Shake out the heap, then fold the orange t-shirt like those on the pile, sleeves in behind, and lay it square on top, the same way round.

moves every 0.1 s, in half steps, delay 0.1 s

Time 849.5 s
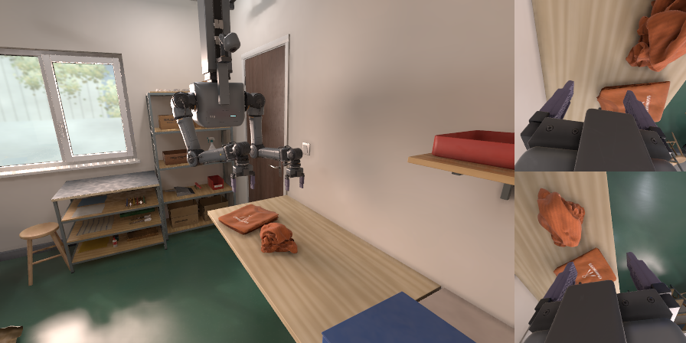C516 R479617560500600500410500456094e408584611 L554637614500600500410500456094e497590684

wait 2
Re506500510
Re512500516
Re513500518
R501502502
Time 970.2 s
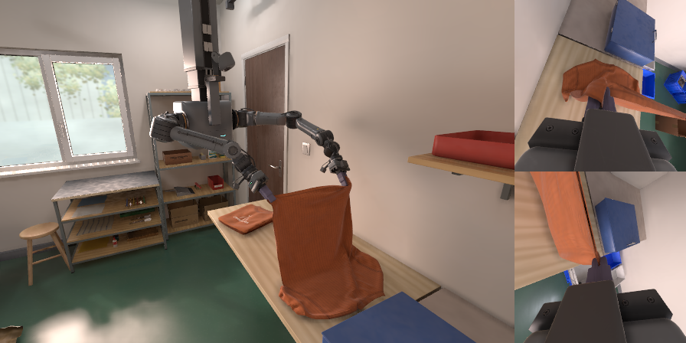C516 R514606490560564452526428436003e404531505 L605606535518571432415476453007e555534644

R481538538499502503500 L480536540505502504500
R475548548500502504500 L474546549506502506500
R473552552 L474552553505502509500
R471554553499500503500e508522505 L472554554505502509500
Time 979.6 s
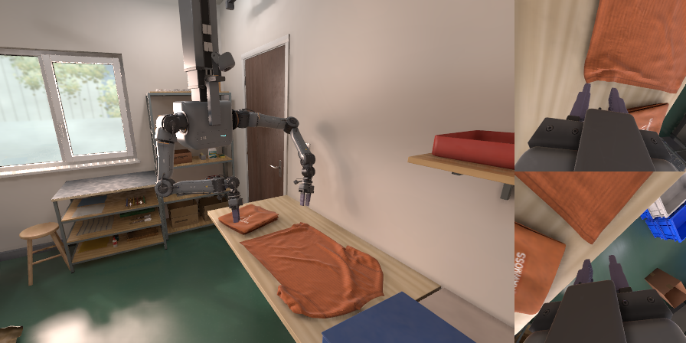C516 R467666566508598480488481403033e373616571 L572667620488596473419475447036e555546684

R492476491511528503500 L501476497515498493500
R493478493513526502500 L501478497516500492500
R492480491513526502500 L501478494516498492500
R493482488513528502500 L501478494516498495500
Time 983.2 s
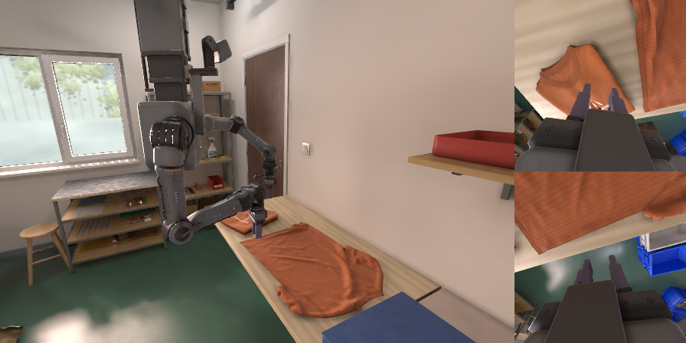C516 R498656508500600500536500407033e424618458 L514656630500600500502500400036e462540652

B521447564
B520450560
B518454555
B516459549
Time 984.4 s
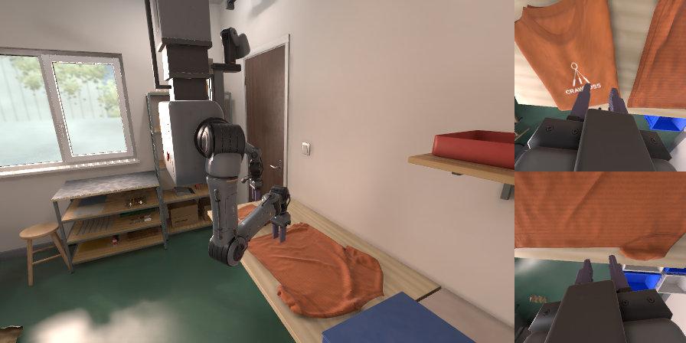C516 R521656501500600500567500425033e473618426 L494656620500600500537500407036e436540620

hold
hold
hold
R505506481500498500533 L499502494500504500519
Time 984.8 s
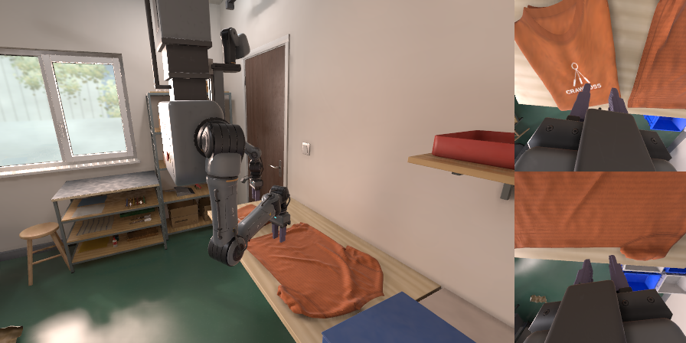C516 R521656501500600500566500425033e473618426 L494656620500600500537500407036e436540620

R512512458500496500500 L495506484500512500500
R521520431500494500500 L489510471500518500500
R527526413500490500500 L488512465500524500500
R525528407500490500500 L488512465500526500500
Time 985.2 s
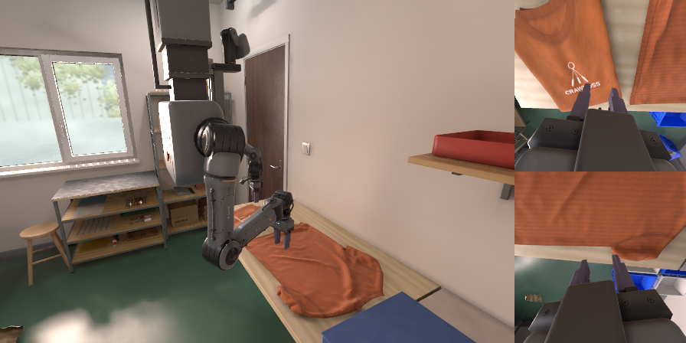C516 R524659490500600500569500428051e469617421 L493657616500600501528500404036e436540620

R525526410500490500500 L487512463500526500500
R522524421499490498500 L487512463500526500500e493514500
R518522430499490498500 L490512464500526500500e493514500
R516518441500490500500 L489512462500526500500
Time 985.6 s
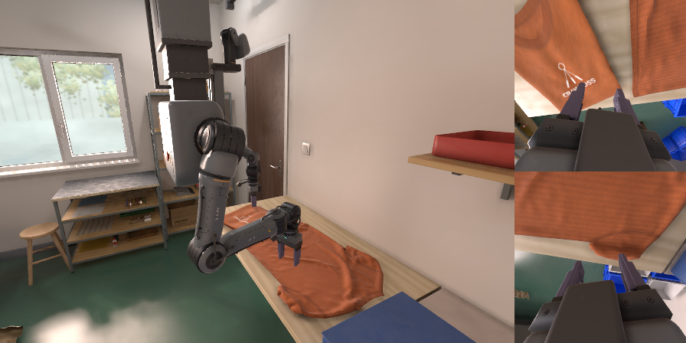C516 R530665471500600500575500434066e459615416 L490660608500600500508500400055e435542620

R511512453500488500500 L489512462500526500500
R507510465499478498500 L488512465500526500500
R504508472499470498500 L487512463500526500500
R503508475500468500500 L487512463500526500500
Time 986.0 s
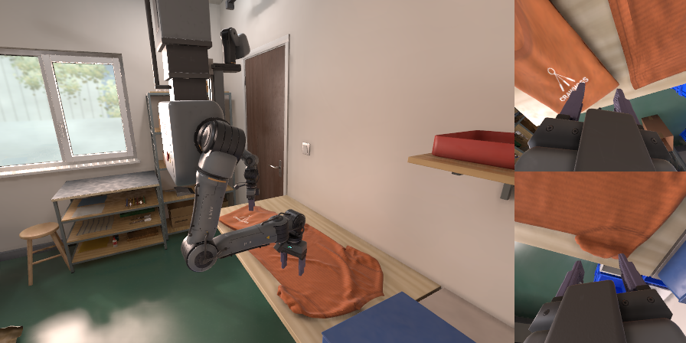C516 R532668461500600500583500445066e453614416 L487663600501600501487501401055e435544620

R501508476500466500500 L488512465498526501500
R503508477500466500500 L490512464500526500500
R503506477500468500500 L489512462500526500500
R502506480500466500500 L487512463500526500500e501516497
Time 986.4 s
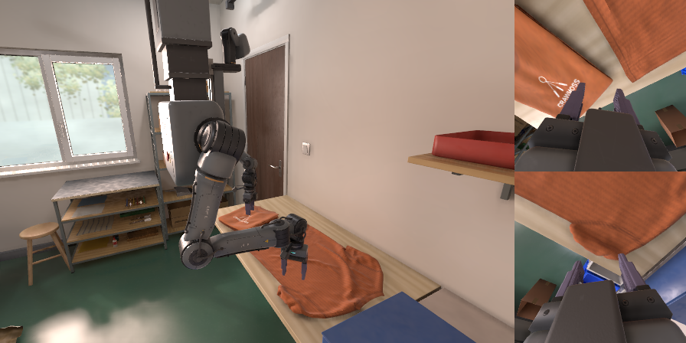C516 R532670456500600501595500468066e450614419 L485665592500600500468501405055e437545619

R500506481499466498500 L487512463500526500500e500522496
R500506481499466498500 L487514463500526500500e505514497
R500504481500468500500 L489514462500526500500
R501504486500468500500 L490512464500526500500
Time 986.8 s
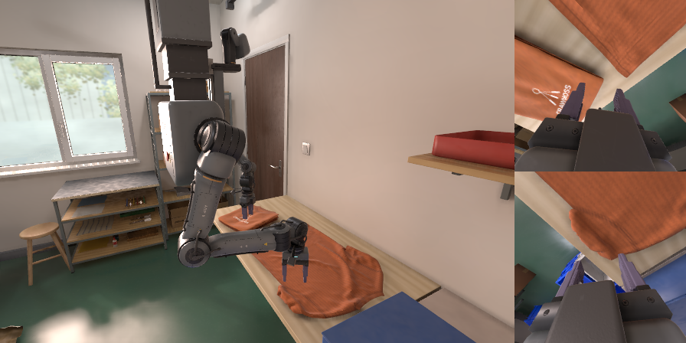C516 R532671452500600500600500493066e449613420 L482668583500600500450500414055e438549618

R502504487498466501500 L488510465500526500500
R501504486498466501500 L487512463498526501500
R501504490500468500500 L487512463500526500500
R499504491500468500500 L487512463500526500500
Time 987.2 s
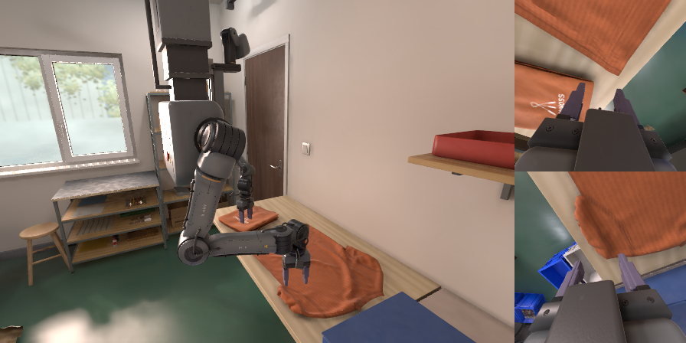C516 R533672449500600500598500519066e448613423 L480671576500600500433500425055e441551617

R500502493500466500500 L489512462500526500500e505524492
R501502494500466500500 L489512462500524500500
R500502496500468500500 L488512465500524500500
R499500498500474500500 L493510474500520500500
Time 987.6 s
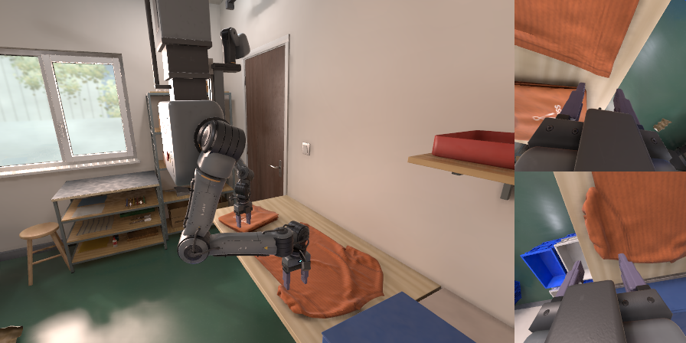C516 R532672447500600500590500543066e448613425 L477674567500600500420500440055e443556615

R500498500500482500500 L494506483500514500500
L496502490
hold
R500500500500500500500
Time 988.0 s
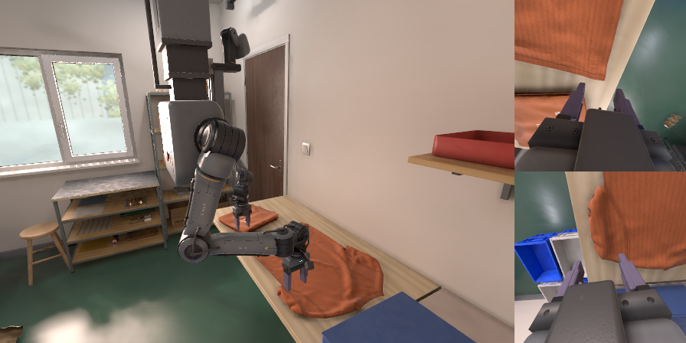C516 R532672447500600500585500553066e448613426 L476675564500600500415500447055e445557614

hold
R500502500500500500494 L498502501500500500480
R500512500 L499510503
R502522499 L500522504
R502536499 L502534508
R503548501 L501544509
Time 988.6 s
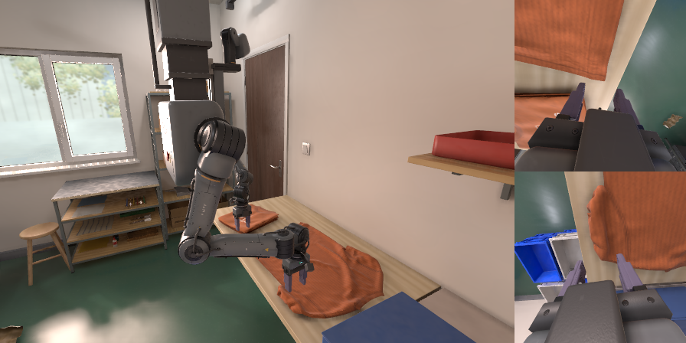C516 R532675447500600500585500553060e449613424 L476677564500600500415500447055e445559614

R502552499 L500550507
R502552499 L500550507
R502552499 L500548504
R500554500 L499548503e496534486
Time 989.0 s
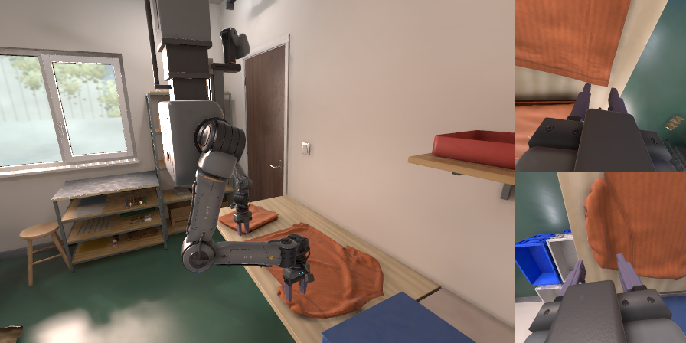C516 R533686447500600500585500553060e454614414 L476688566500600500415500447035e446564611

R500554500 L500548500e493536485
R498550501 L498544501
R500538500 L500534500
R502526499 L500524500
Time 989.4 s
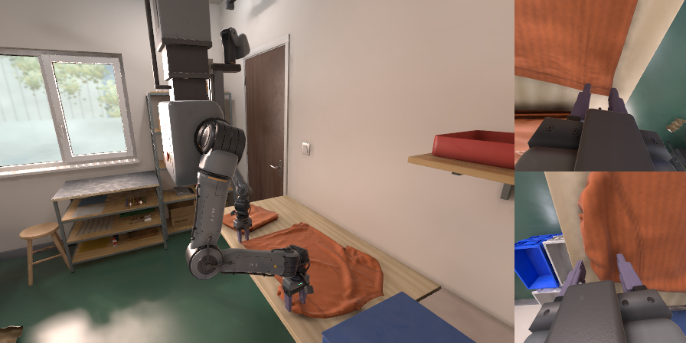C516 R533698447500600500585501553060e459614407 L476698567500600500415500447035e446572608

R500514500 L500512500
hold
L500506500
hold
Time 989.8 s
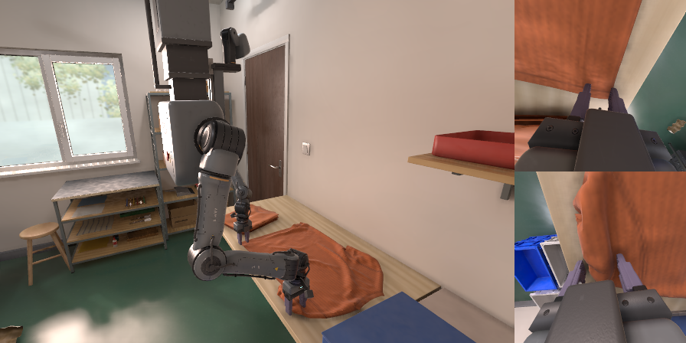C516 R533700447500600500585500553060e461614406 L476700567500600500415501447035e446573607

R497506499498500501460 L500506500498500501490
R497506499498500501460 L500506500498500501490
R497506499499500503460 L500506500500500500490
hold
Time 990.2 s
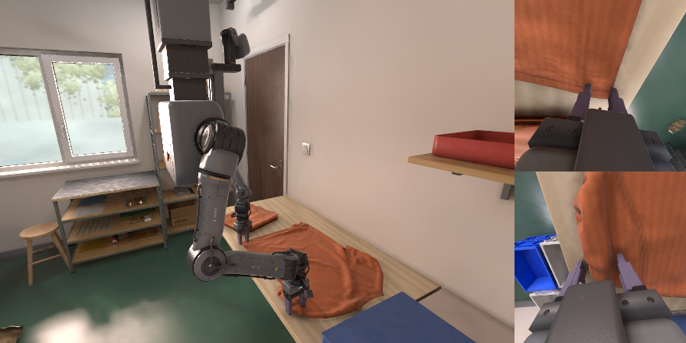C516 R533700447501600500585499553060e461614405 L476700567500600500415500447034e446573607

hold
R494506499498500501460 L496506498498500501490
R492506495498500501490 L496506498498500501490
R492506495498500504490 L493506497499502503492
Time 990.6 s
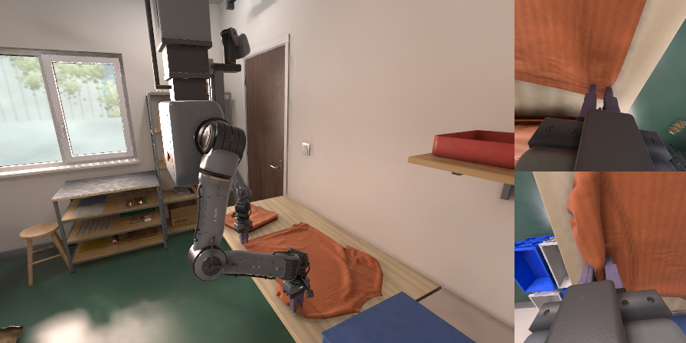C516 R534700448501600501585498553014e461614406 L477700567501600500415501447016e446573607

R491506494498500504495 L493506497499502503492
R494506494498500501495
R495506496498500501490 L494508499500500500495
R496506498498500501491
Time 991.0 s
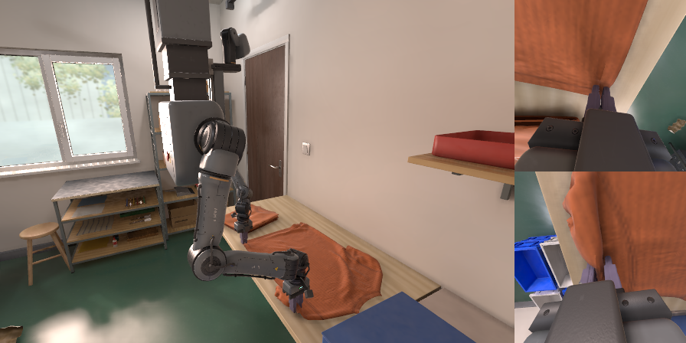C516 R534700447501600501585499553012e461614406 L477700567500600500415500447001e447573607

R492506495499500503495
L493508497
R496506498498500501495
R495506496498500501495
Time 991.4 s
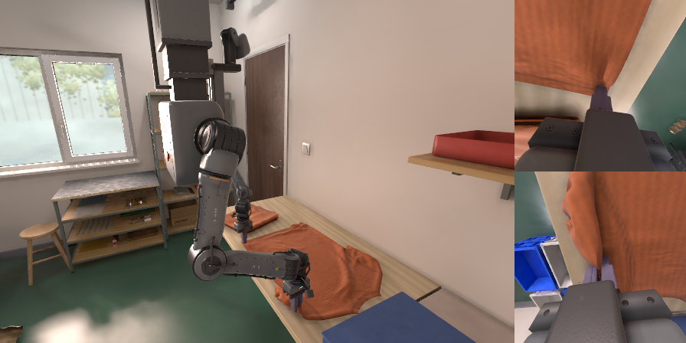C516 R534700447500600501585499553007e461614406 L477700567501600501415501447000e447573607

hold
hold
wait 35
L496498498
L497488499
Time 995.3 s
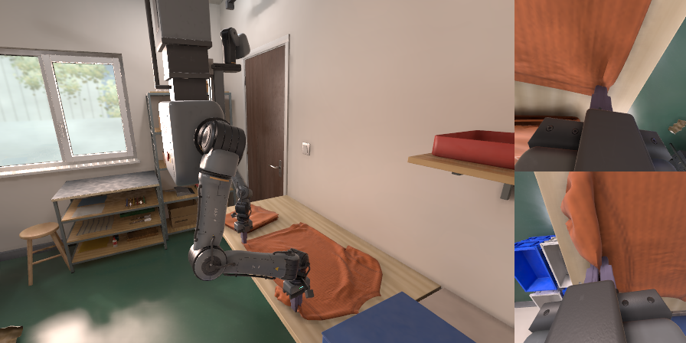C516 R534700447500600500585499553007e461614406 L477700567501600501415501447000e447573607

L501482502
L505480504
L504488502
hold
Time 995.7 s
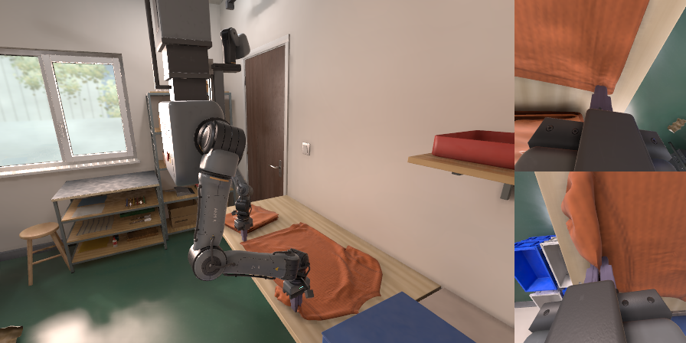C516 R534700447500600501585499553007e461614406 L477697567500600500415501447000e446571608

hold
L499500498
hold
L497500499500500500540
L497500499500500500540
L498500501500500500540
L500500500500500500540
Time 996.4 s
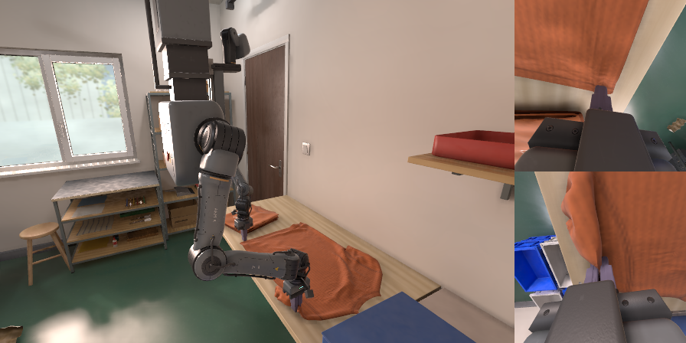C516 R534700447500600500585499553007e461614406 L477696567500600500415500447002e446571608

L500502500500500500539
L499502498
hold
hold
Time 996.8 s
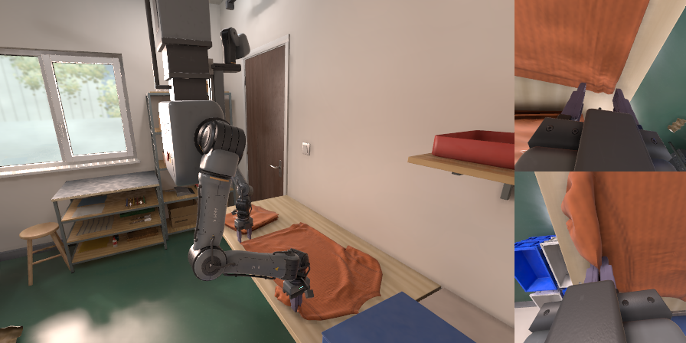C516 R534700447500600500585499553007e461614406 L477696567500600500415501447055e446571608

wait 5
L503504498501498497500
L507508496501498494500
L503512498
L500514500
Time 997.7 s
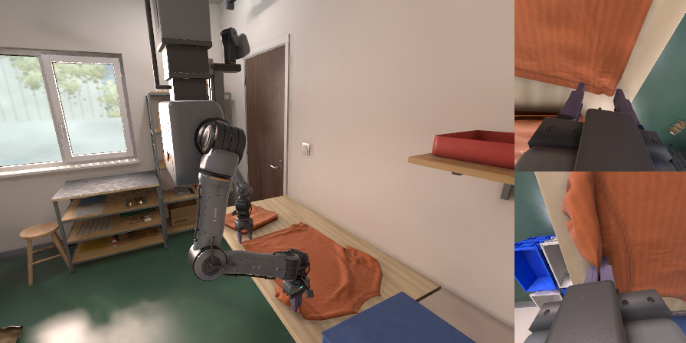C516 R534700447500600500585499553007e461614406 L478697567502600501415503447055e446572608

L499516498
L499516498
L497510499
L497506499
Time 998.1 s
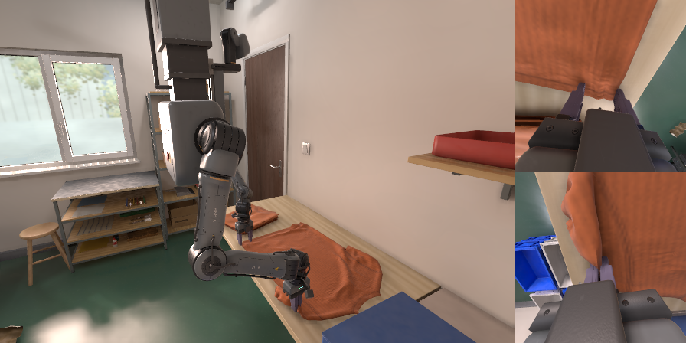C516 R534700447500600500585499553007e461614406 L478700567503600501415503447055e446573606

hold
hold
L497506499502500499490
L497506499502500499490
L497506499500500500490
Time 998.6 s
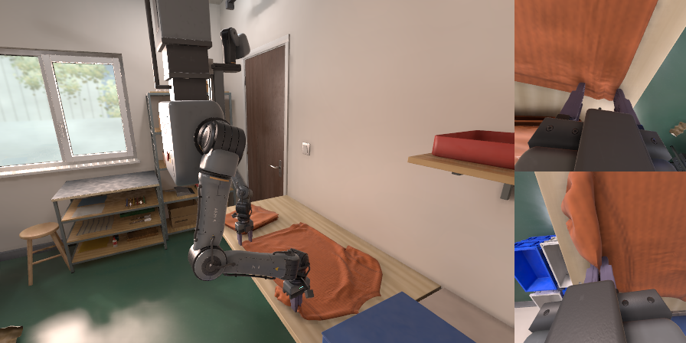C516 R534700447500600500585499553007e461614406 L478700567503600501415503447055e446574606

hold
L500506500501500497490
L498506501501500497490
L498506501500500500490
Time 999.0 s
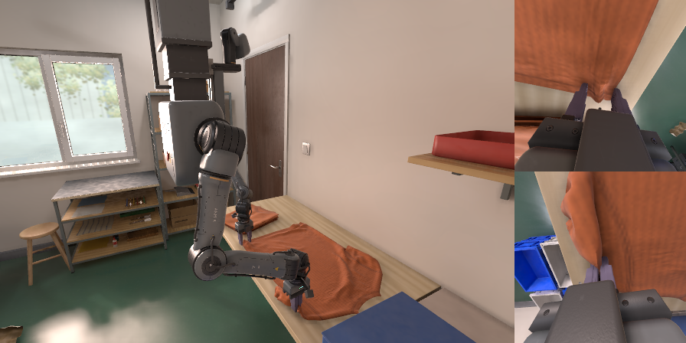C516 R534700447500600500585499553007e461614406 L478700567503600501415503447045e446574606

hold
L500506500502500499490
L497506499502500499490
L497506499500500500490
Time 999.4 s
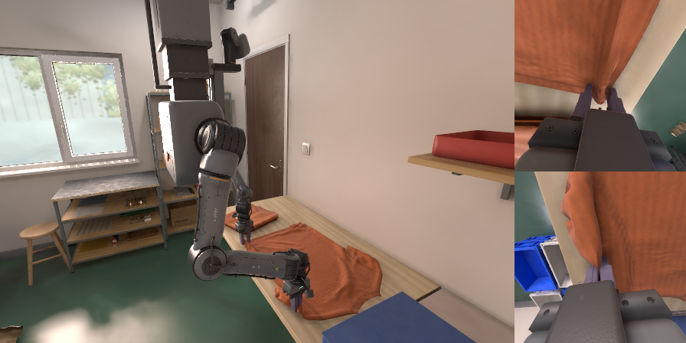C516 R534700447500600500585499553007e461614406 L479700567503600501415503447026e446574606

L497506499500500500490
L497506499500500500490e504498500
L494506499500500500492e504498500
L494506499500500500494
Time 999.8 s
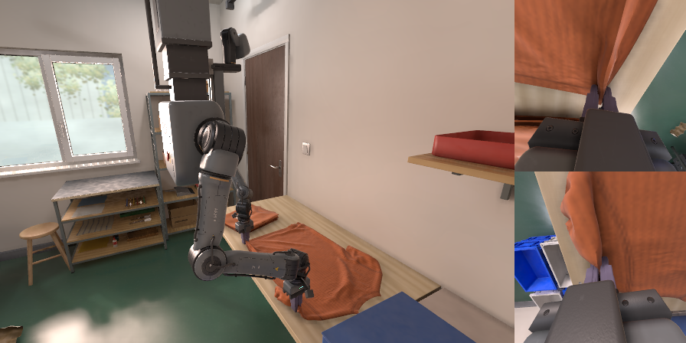C516 R534700447500600500585500553007e461614406 L479700567503600502415503447009e447573606

hold
hold
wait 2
L494506499498500501490
hold
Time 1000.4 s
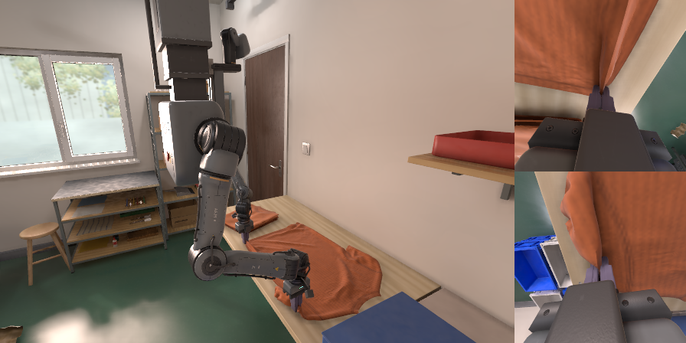C516 R534700447500600500585500553007e461614406 L479700567504600502416504447004e447573606

hold
L496506500
L499506503
L503506505
L507506507
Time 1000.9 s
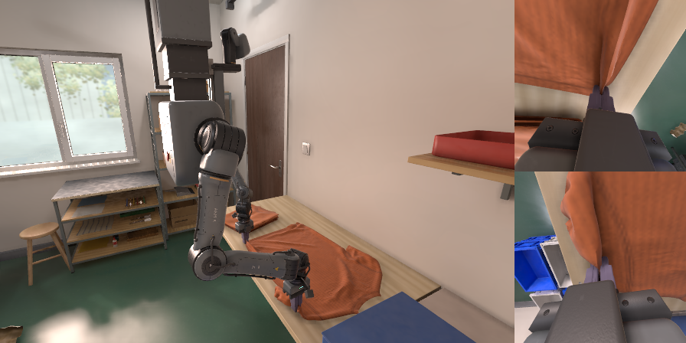C516 R534700447500600500585499553007e461614406 L479700567503600501415503447004e447573606

L510506508
L509504506
L509504506
L509504506
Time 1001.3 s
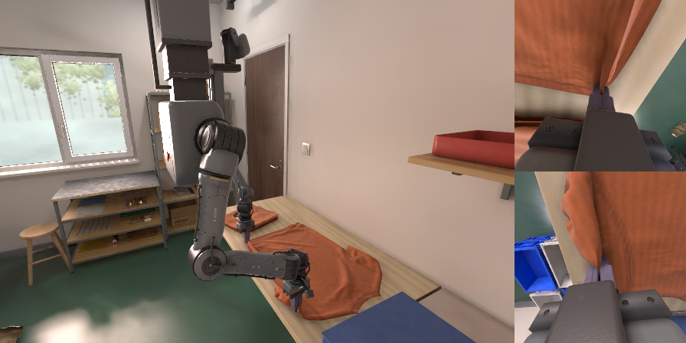C516 R534700447500600500585499553007e461614406 L481700568503600501415503447004e448573606

L509504506
hold
hold
hold
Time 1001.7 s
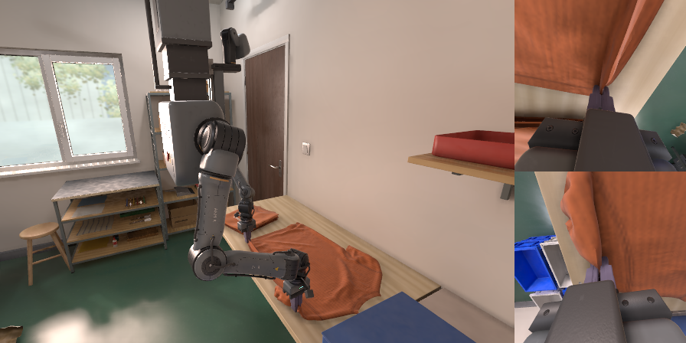C516 R534700447500600500585499553007e461614406 L482700569503600501415503447004e448573606

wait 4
R497494499 L501500502499500503500
R501482502 L501494502
R510464505500498500500 L502486503497500507500
R518450510 L505478504495498508500
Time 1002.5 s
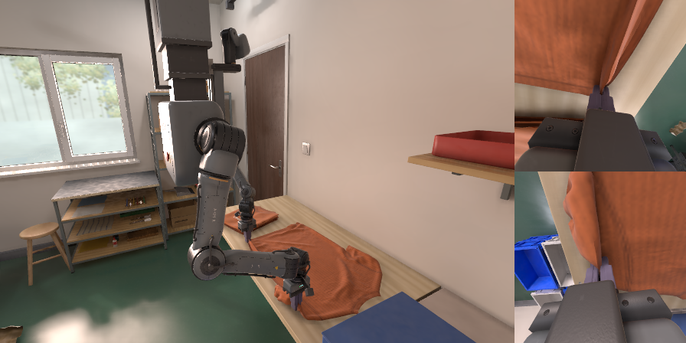C516 R534698448500600500585500553007e461614407 L482699569501600500415501447004e449573606

R523448514 L509476506495498508500
R526452515 L506480506495500510500
R528458516498498501500 L508484505495500510500
R529464517 L508486505495498510500
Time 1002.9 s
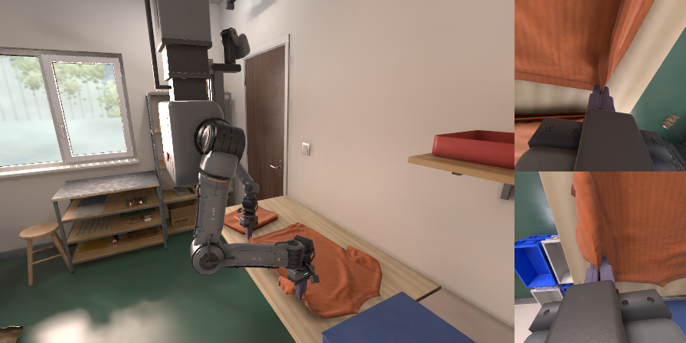C516 R539687450500600500585500553007e460615415 L483695570494600496416493446004e450570607

R533468520 L510486508495500510500
R537470522498500504500 L511488507495500510500
R542472526 L512490509493500511500
R546474528498500504500 L512490509493500511500
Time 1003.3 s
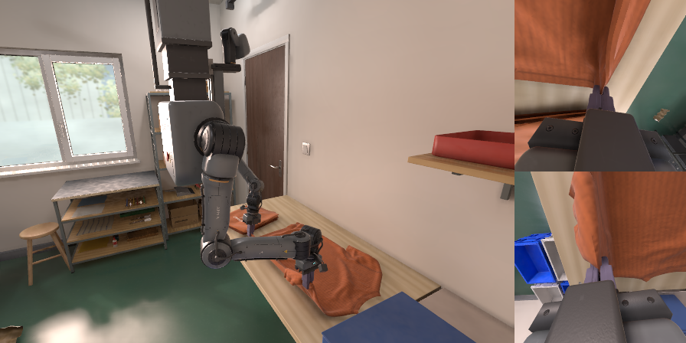C516 R547679455498600499584502554007e465617424 L486692571487599492417485446004e453568607

R546480528498500504500 L512492509493500511500
R547486530498500504500 L513494511493500511500
R546492528 L515496509493500511500
R546500528497500502500 L515500509493500511500
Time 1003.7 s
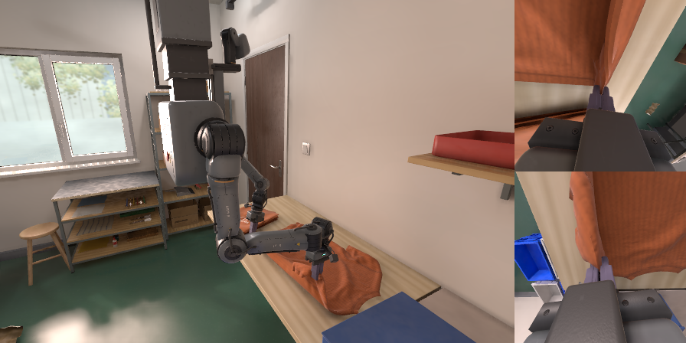C516 R557676462496600497584505554007e476617431 L488690574479597486419475447004e457568605

R545508527498500504500 L512504509493500511500
R546514528498500504500 L513504511493500511500
R544518529 L513506511493500511500
R544522529499500503500 L514508508493500511500
